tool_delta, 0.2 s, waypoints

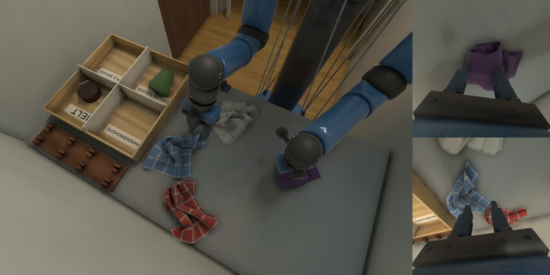R -47 575 252, -13 97 -20, 82 -1 -57, 39. L 243 678 156, 17 99 2, 98 -17 14, 52. Base. Camera 731, -4 93 37, 100 4 0

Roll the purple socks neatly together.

R500500500 L500497515497500500500 B500500500
